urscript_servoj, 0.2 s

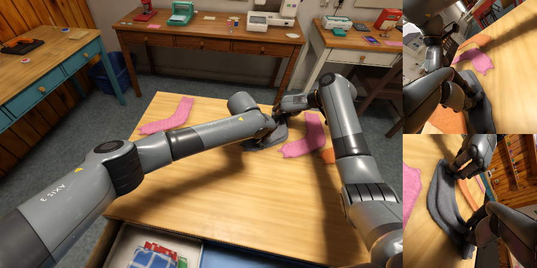R joints 27 35 10 73 67 -80 -88, 654 -409 144, 41 -6 -91, 29 95 7, 0, tips 17 40 122, 24 57 124, 6 53 123, -14 43 56. L joints 68 -2 -70 63 57 -47 1, 544 -280 142, 10 -1 -100, -26 96 -4, 0, tips 16 -36 125, 24 -52 125, 6 -50 126, -14 -43 56. Torso joints 591. Base. Head -7 49. Camera 128 -10 678, 65 -8 -75, -12 -99 0
servoj([0.4764, 0.6142, 0.1769, 1.2790, 1.1681, -1.3917, -1.5313]) # right
rq_move(255) # right
set_thumb([0.017, 0.040, 0.122]) # right
set_index([0.024, 0.057, 0.124]) # right
set_middle([0.006, 0.053, 0.123]) # right
set_ring([-0.014, 0.043, 0.056]) # right
servoj([1.1896, -0.0263, -1.2181, 1.1001, 1.0021, -0.8279, 0.0098]) # left
rq_move(255) # left
set_thumb([0.016, -0.036, 0.125]) # left
set_index([0.024, -0.052, 0.125]) # left
set_middle([0.006, -0.050, 0.126]) # left
set_ring([-0.014, -0.043, 0.056]) # left
set_torso([0.591])
set_base([0.000, 0.000, 0.0000])
set_head([-0.1219, 0.8503])

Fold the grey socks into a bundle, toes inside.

servoj([0.4818, 0.6123, 0.1734, 1.2706, 1.1663, -1.3869, -1.5344]) # right
set_thumb([0.018, 0.045, 0.120]) # right
set_index([0.024, 0.051, 0.122]) # right
set_middle([0.006, 0.052, 0.122]) # right
set_ring([-0.013, 0.043, 0.056]) # right
servoj([1.1901, -0.0292, -1.2176, 1.0902, 1.0065, -0.8245, 0.0014]) # left
set_thumb([0.018, -0.052, 0.120]) # left
set_index([0.023, -0.042, 0.122]) # left
set_middle([0.006, -0.042, 0.122]) # left
set_ring([-0.013, -0.042, 0.056]) # left
set_base([0.000, 0.000, 0.0002])
